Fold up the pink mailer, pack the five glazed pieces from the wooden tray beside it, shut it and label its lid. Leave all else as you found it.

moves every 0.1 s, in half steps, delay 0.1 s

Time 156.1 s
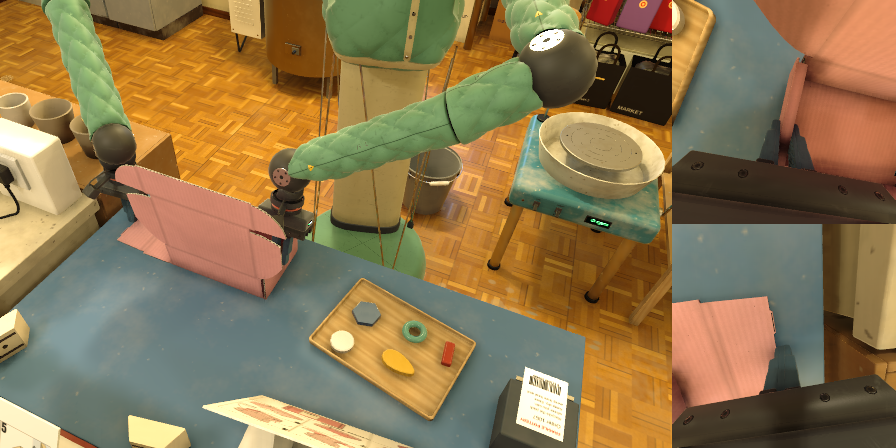C545 R392717468495599491404498529000e354592570 L485707431490596474407501538012e596586433

R510488497470506510500
R512486497472512505500
R514482499480518499500
R516480499490518493500
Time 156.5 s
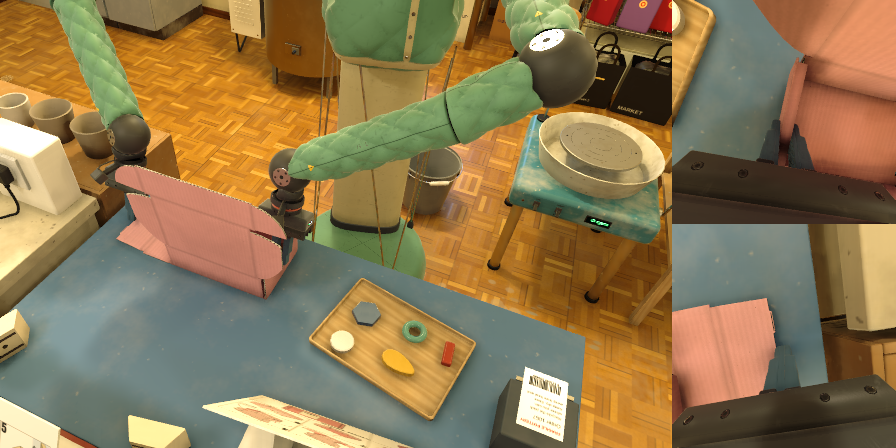C545 R393715468487595472407498537000e353591576 L485707431490596474407501538012e596586433

R514478495497504490500
R512476493501490486500
R512476493497488478500
R516476493488494469500
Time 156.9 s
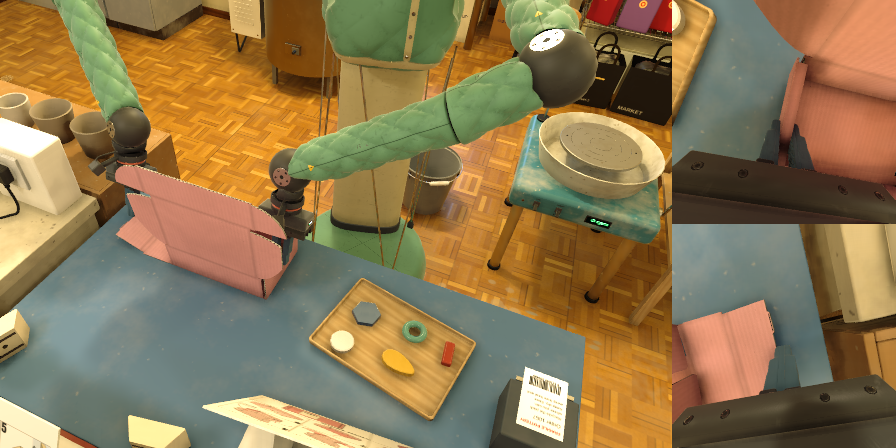C545 R394711467495596472408506538000e353589580 L485707431490596473407501537012e596586433

R522474491484500465500
R526476491484500463500
R533482486482500463500
R539488484482500463500
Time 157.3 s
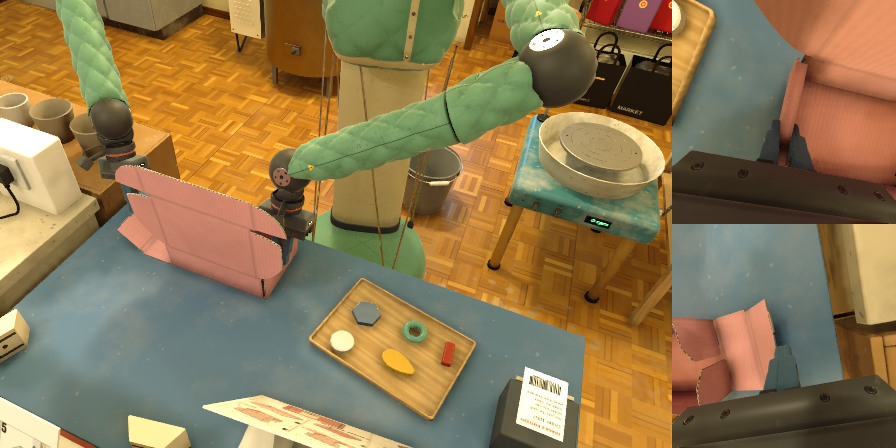C545 R399706465522590461413536535000e353587586 L485707431490596473407501537012e596586433

R543494484484500465500
R539494484486500469512
R531482488491500480500
R528470491496500492538
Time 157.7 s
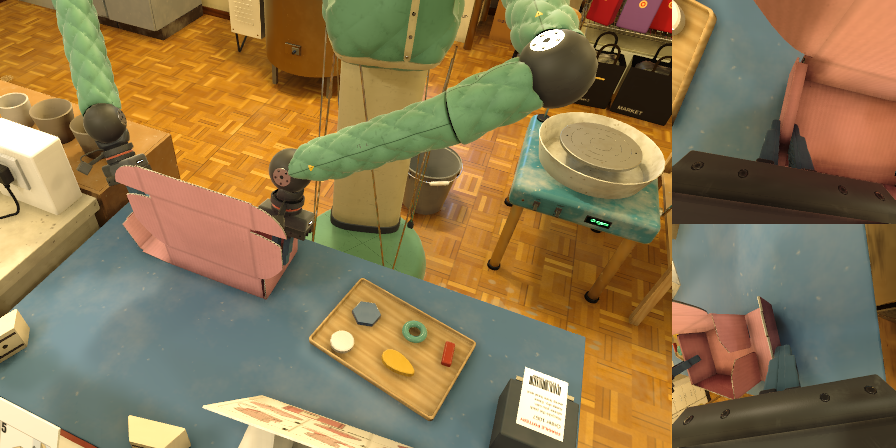C545 R405705462539580454423555531000e353587586 L485707431490596474407501537012e596586433

R526468493
R526472493498500500540
R530478490500498500526
R533486488500498500529
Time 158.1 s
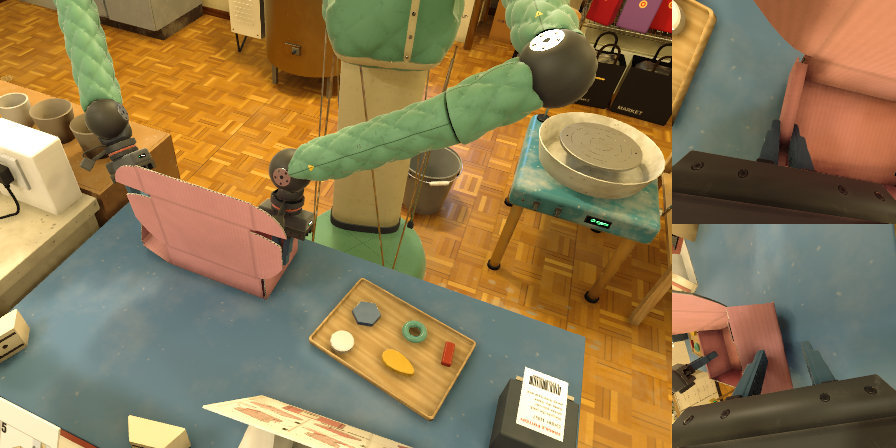C545 R410699460541579453424557530064e353587586 L485707431490596474407501537012e596586433

R537494486
R541500486
R551500481
R559500477500500500484e499514446
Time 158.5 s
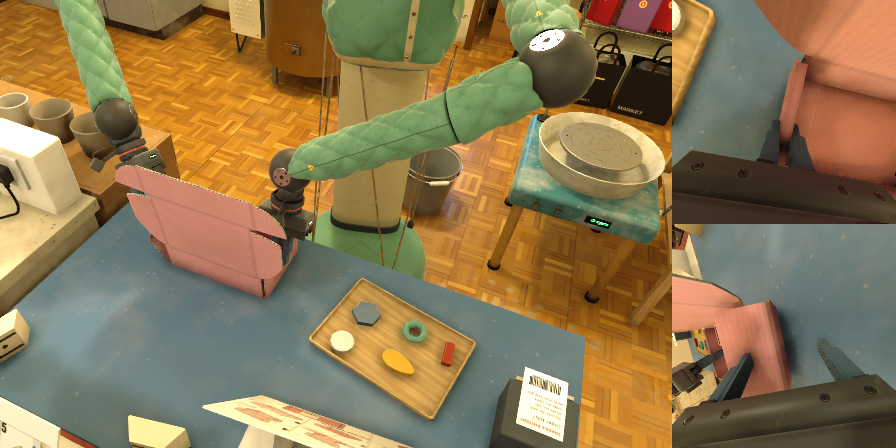C545 R419699456541578453424558530088e353589581 L485707431490596474407501537012e596586433

R561502477
R553504479
R534504490
hold
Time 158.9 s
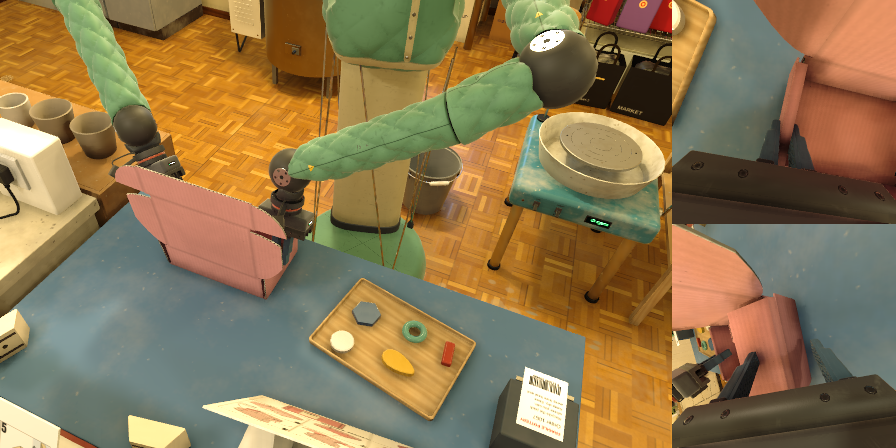C545 R429699452541578453424558530072e353591572 L485707431490596474407501537012e596586433

hold
hold
R502500502
hold
hold
